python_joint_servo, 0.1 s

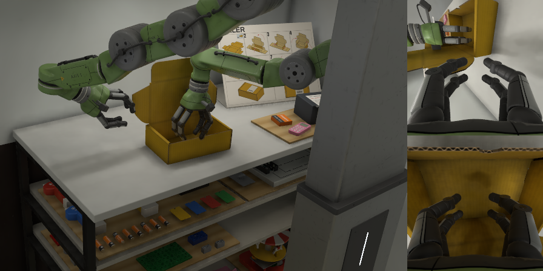R joints -20 2 39 48 39 -104 -33, 503 -10 38, 1 12 -99, 8 99 12, 50, tips 18 -33 146, 18 33 146, -18 33 146, -18 -33 146. L joints 21 48 4 15 89 -120 -82, 576 186 122, -8 -82 -56, 5 56 -83, 28, tips 19 22 146, 18 -22 146, -18 -22 147, -18 22 146. Torso joints 816. Base. Camera -706 965 826, 68 -58 -45, -62 -78 8
right.servo_j([-0.357, 0.030, 0.681, 0.843, 0.681, -1.813, -0.568])
right.gripper.move(0.050)
right.move_thumb(0.018, -0.033, 0.146)
right.move_index(0.018, 0.033, 0.146)
right.move_middle(-0.018, 0.033, 0.146)
right.move_ring(-0.018, -0.033, 0.146)
left.servo_j([0.361, 0.845, 0.070, 0.261, 1.553, -2.087, -1.439])
left.gripper.move(0.028)
left.move_thumb(0.019, 0.022, 0.146)
left.move_index(0.018, -0.022, 0.146)
left.move_middle(-0.018, -0.022, 0.147)
left.move_ring(-0.018, 0.022, 0.146)
torso.move(0.816)
base.move(0.000, 0.000, 0.000)

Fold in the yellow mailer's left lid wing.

right.servo_j([-0.361, 0.035, 0.671, 0.839, 0.665, -1.800, -0.571])
left.servo_j([0.359, 0.903, 0.060, 0.157, 1.506, -2.019, -1.518])
left.move_middle(-0.018, -0.021, 0.147)
torso.move(0.817)
